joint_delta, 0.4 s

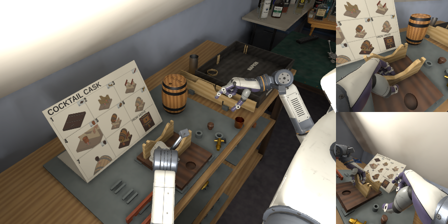R joints -2 26 35 123 88 -78 -22, 444 -306 1011, 34 55 -76, 74 34 58, 46, tips 15 5 125, 15 88 125, 6 44 74, -10 41 66, -21 39 60. L joints 30 17 -44 109 30 -71 58, 505 -55 877, -13 -54 -83, -99 14 7, 28, tips 15 -25 124, 21 -68 125, 4 -68 125, -12 -82 121, -28 -71 109. Torso joints 691. Camera 118 442 1653, 48 -58 -66, -77 -63 0

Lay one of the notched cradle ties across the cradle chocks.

R500500500500500500500499t500500500i500501500m500500500r500500499l500500500 L536529538539559445493499t500500500i500500500m500500500r499507501l500500500
